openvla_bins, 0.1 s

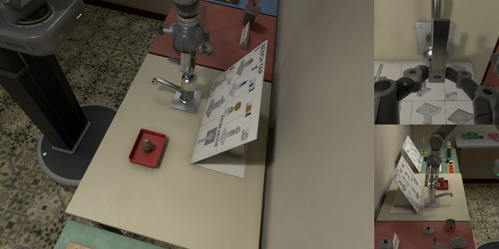R 12 -207 840, 5 53 85, 27 -82 50, 21, tips 0 -23 175, 30 94 176, 0 21 177, -30 95 177. Camera 786, 8 -54 -84

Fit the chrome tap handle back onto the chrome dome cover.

128 130 131 129 127 129 10 128 128 128 128 128 128 128 128 128 128 128 128
